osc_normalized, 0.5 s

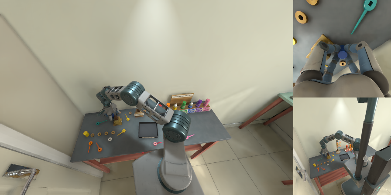R 553 314 29, 0 0 -100, 100 -10 0, 21, tips 0 -19 156, 21 0 157, 0 21 157, -20 0 157. Base. Camera 17 145 788, 66 -16 -73, -23 -97 0

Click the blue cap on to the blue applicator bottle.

[0.000, 0.001, 0.163, 0.000, 0.000, 0.000, 0.93, 0.000, 0.054, -0.059, -0.068, 0.000, -0.102, 0.000, -0.070, -0.104, 0.066, 0.000, -0.102, 0.000, 0.000, 0.000]
